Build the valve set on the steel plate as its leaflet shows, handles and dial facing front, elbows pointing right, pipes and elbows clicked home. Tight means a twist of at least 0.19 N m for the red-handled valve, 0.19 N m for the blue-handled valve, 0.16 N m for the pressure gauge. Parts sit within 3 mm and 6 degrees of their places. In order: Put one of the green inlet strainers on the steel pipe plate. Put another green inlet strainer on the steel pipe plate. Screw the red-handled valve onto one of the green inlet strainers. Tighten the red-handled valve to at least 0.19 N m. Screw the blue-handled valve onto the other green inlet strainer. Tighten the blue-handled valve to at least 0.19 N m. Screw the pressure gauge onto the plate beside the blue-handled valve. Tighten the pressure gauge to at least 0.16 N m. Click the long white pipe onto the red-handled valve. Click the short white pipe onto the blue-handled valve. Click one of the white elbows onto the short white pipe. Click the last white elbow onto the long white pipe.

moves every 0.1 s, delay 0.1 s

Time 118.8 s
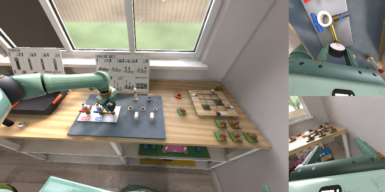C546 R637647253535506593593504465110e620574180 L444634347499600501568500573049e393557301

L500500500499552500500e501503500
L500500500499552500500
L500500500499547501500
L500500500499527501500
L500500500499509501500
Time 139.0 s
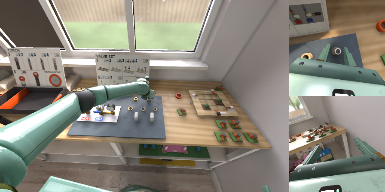C546 R637647253535506593593504465110e620574180 L505643381523585548591500457042e439576310

hold
L500499500500500500466
hold
hold
hold
hold
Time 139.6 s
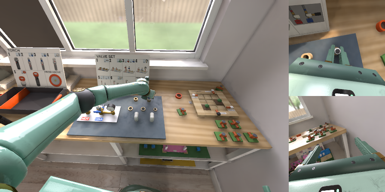C546 R637646253535506593593504465110e620574180 L505642381523585548591500457014e439576310

hold
L500492500
L499483500
L494479498500499500500
L488477496500497500500e481486504
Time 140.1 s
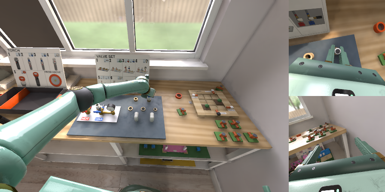C546 R637647253535506593593504465110e620574180 L504637380522584549591500458014e436573311

L475478491500495500500
L463480486500493500500
L456483484499492500500
L454484484499491501500
L453485484499491501500
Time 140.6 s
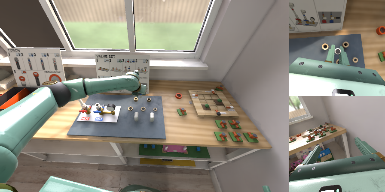C546 R638647253535506593593504465110e620574180 L485626373516584551596500470014e415567309

L453486483500491500500
L453487483500490500500
L453487483499490500500
L453486483499491500500
L453486483499491501500
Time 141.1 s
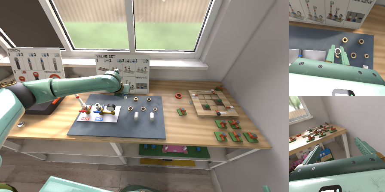C546 R637647253535506593593504465110e620574180 L462619364508584553599499486014e397563302

L453486483499491501500
L453486483499490500500
L453487483500490500500
L454490483500491501500
L457495484499492501500
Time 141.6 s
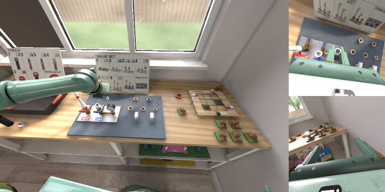C546 R637647253535506593593504465110e620574180 L437612355499584554600500503014e379557288

L463501486499493500500
L475507491500495500500
L487511495500497500500
L495509498
hold
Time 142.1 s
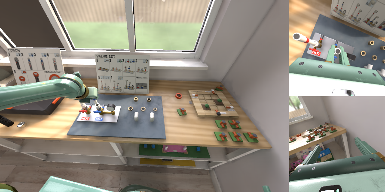C546 R637647253535506593593504465110e620574180 L423614349493585553599500513014e371554276

hold
hold
L500501500
L500503500
L500504499
L500504499
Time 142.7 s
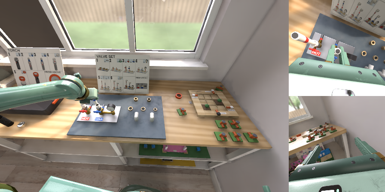C546 R637647253535506593593504465110e620574180 L423616349493585553599500513014e371555276

L500504500500500501500
L500505500
L500505500
L500504500
L500504499
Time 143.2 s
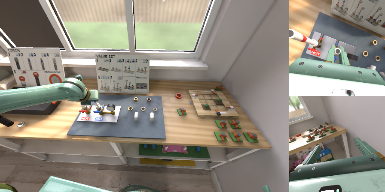C546 R637647253535506593593504465110e620574180 L423618349493585553599501513014e371556277

L500505499
L499506500
L499505500
L500504500
L500504500
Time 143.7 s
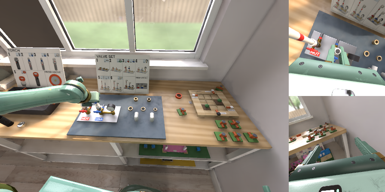C546 R637647253535506593593504465110e620574180 L423621349493585553599500513014e371557277

L500503500
hold
hold
hold
L500503500
L500506500
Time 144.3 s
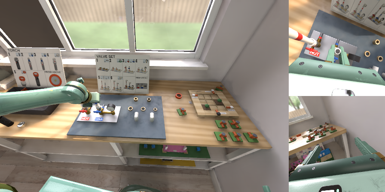C546 R637647253535506593593504465110e620574180 L423622349493585553599500513014e372557277

L499506499
L499508499
L499509500
L499509500
hold
hold
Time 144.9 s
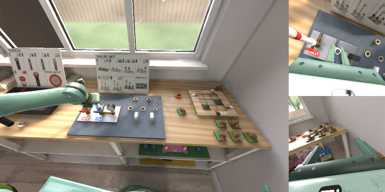C546 R637647253535506593593504465110e620574181 L423623349493584554599500513014e372558278

L499507500
L499504500
L499501500
L499499500
L499498500
hold
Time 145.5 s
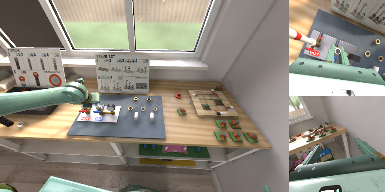C546 R637646253535506593593504465110e620574180 L423623349493585552599500513014e372558277

hold
L500499500500500500500
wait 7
L500500500500500500521
hold
hold
hold
hold
hold
L500492495
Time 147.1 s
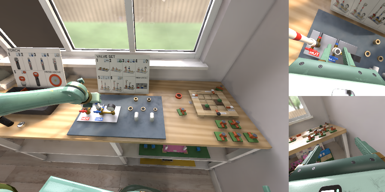C546 R637647253535506593593504465110e620574180 L423623349493585552599500513035e372558277

L501484490501499500500
L504478485
L509476482500500500503
L523481480499502500500
L536490479498503500500
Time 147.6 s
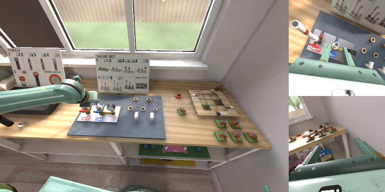C546 R638646253535506593593504465110e620574180 L427613342493584553599500513038e370555276

L544501483498503500500
L547511488498503500504
L547518491498503500500
L547520493498504500500
L546520493498504500500e537516529
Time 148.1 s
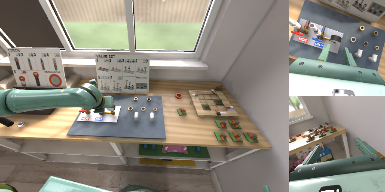C546 R637647253535506593593504464110e620574180 L451617335496586551600500507042e385563292

L546520493498504500504
L545520494499503500500
L544523494499503499500
L538524497499503499500
L530524500499503500500
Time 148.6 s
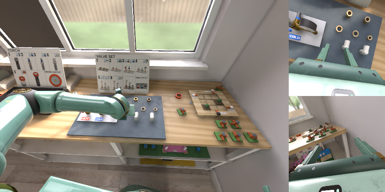C546 R637647253535506593593504464110e620574180 L476630333499588548600500500046e406573304

L519519504499502500500
L509515505
L503508503
L500503501
hold
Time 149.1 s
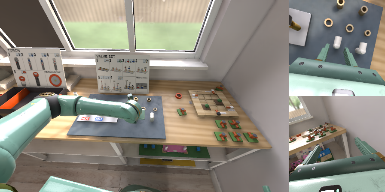C546 R637647253535506593593504465110e620574180 L483638334500588547600501498046e412577304

hold
L500506503
L500512506500501500500
L500516508
L500516508
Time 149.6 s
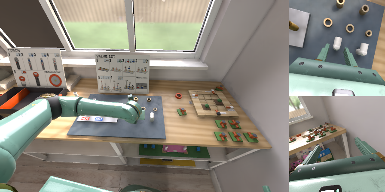C546 R637647253535506593593504465110e620574180 L483642336501588547600501498046e412579304

L500514507
L500510505501501499500
L500505503
hold
hold
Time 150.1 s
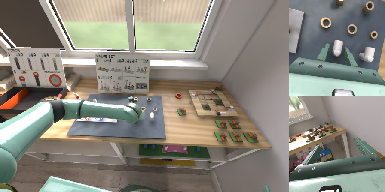C546 R637647253535506593593504465110e620574180 L483647339501588548600500497046e413581303

L500500500500500500467
hold
hold
hold
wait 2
L499491499500499500500
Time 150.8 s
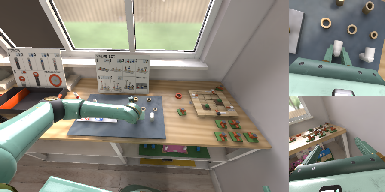C546 R637647253535506593593504465110e620574180 L483647339502588548600500497024e413581303

L497482500500495500500
L488477501500480500500
L479477502499463500500
L474479502499453501500e515489510
L473481502499450501500e516484512
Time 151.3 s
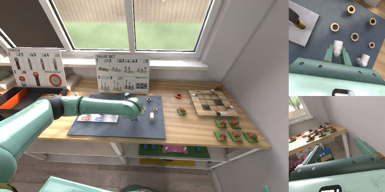C546 R638647253535506593593504465110e620574180 L477638340484588544594499535024e415577306

L473482501500449501500e514479513
L473483500500448501500
L474483499499448501500
L475483499499448501500
L476484498499448500500
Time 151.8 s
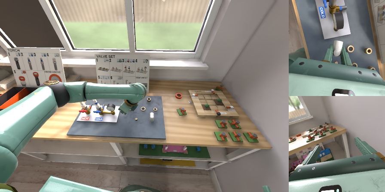C546 R637646253535506593593504465110e620574180 L462628340454588512525500597024e420563312

L478484498499448500500
L479484499499448500500
L480484499500449500500
L481484499500449500500
L481484500499449500500
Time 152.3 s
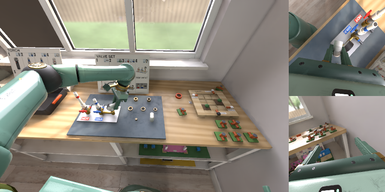C546 R637646253535506593593504465110e620574180 L450620339465588469434500575024e414550312

L482484502499449500500
L483484503500449500500
L484484504500450500500
L483485505500450500500
L483485505499450500500
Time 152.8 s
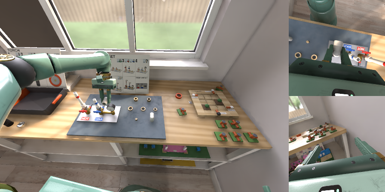C546 R637646253535506593593504465110e620574180 L442612340501588453400500497024e403545307

L482486506499450500500
L482487508500450500500
L482489509500450500500
L481492509500451500500
L482496508500456499500
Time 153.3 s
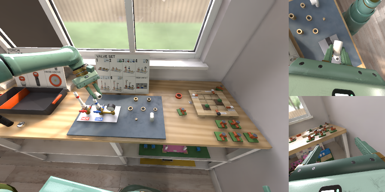C546 R637646253535506593593504465110e620574180 L433605344539588474446500416024e383541293

L486503507501467499500
L491508505501479500500
L496506502500490500500
L499502500500497500500
hold
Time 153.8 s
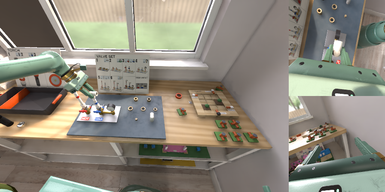C546 R637646253535506593593504465110e620574180 L426607347548588499497500400024e374543282

hold
hold
L500501500
L500504500
L500505500
L500505500
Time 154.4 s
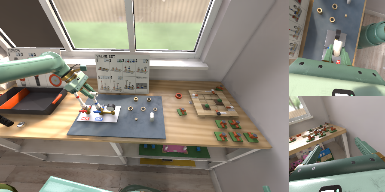C546 R637646253535506593593504465110e620574180 L426608347548588499497500400024e374543282

L500505499500500501500
L500505499
L500505500
L500505500
L500505500
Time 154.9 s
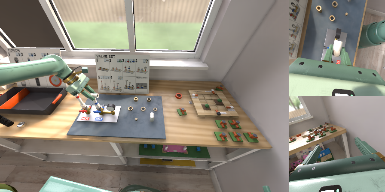C546 R637646253535506593593504465110e620574180 L426611347547588499497500400024e374544283

L499507499
L499507500
L500505500
L500502500500500500500
hold
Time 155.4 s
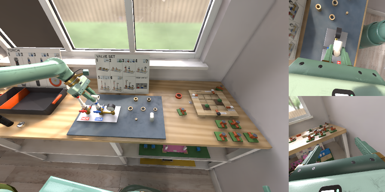C546 R637646253535506593593504465110e620574180 L426614346547588499497500400024e374545283

hold
L499503500
L499506500
L499507500
L499509500
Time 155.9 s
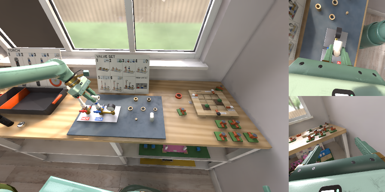C546 R637646253535506593593504465110e620574181 L426615347548588499497500400024e374545284

L499510500
L499511500
L499511500
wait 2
L499508500
L499504500
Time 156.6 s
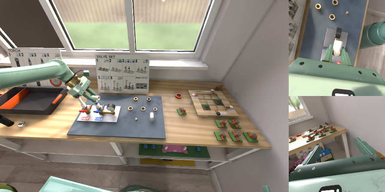C546 R637647253535506593593504465110e620574181 L426615347548588499497500400024e374546284

L499501500
L499499500
L499498500
hold
hold
L500499500500500500500
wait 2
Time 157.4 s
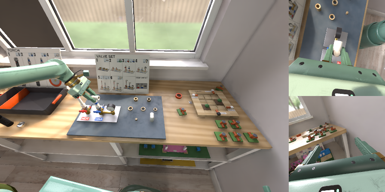C546 R637646253535506593593504465110e620574180 L426615346548588498497500400024e375545283

hold
hold
hold
hold
hold
L500500500500500500520
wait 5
L495490499
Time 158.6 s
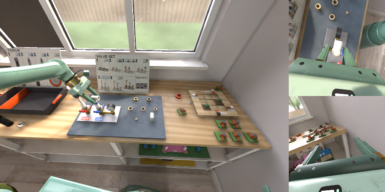C546 R637646253535506593593504465110e620574180 L426615347548588498497500400044e375545283

L491480499500503501500
L495474496500517501500
L503474492500532500500
L515485489500543500500
L524497487500550500500
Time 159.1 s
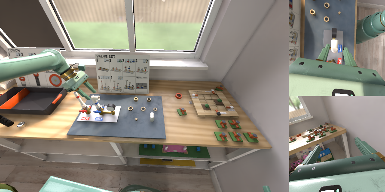C546 R637646253535506593593504465110e620574180 L426604344544588484465500406044e379542288

L528505486499553500500
L530509487499553500500e540500534
L530511488500552500500
L530511489500552500500
L530512490500552500500
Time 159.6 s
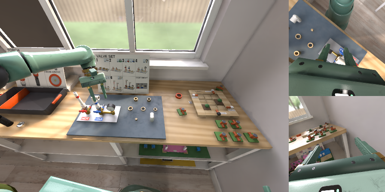C546 R637646253535506593593504465110e620574180 L441607338510588454402500478044e399543305

L530513491500552500503
L530512493500551500500
L530512494500551500500
L531512495501551500500
L531513496501551500500
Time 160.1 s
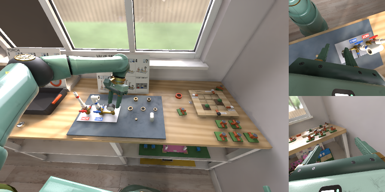C546 R637646253535506593593504464110e620574180 L456614334470588463422501563047e416548313

L532512497500551499500e528521503
L533512497500551499500e523525500
L535513497500551500500e521527498
L536513497501552500500e518530496
L537512497501552499500e513529494
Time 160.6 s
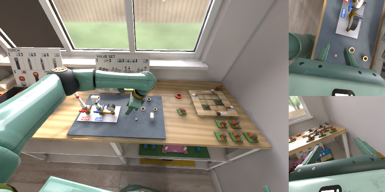C546 R637646253535506593593504464110e620574180 L474621333452588504510501600047e432560315

L538512497500551499500e509530492
L538514497500551499500e505537488
L539516497500551499500
L538519499501549499500
L535521500501545499500
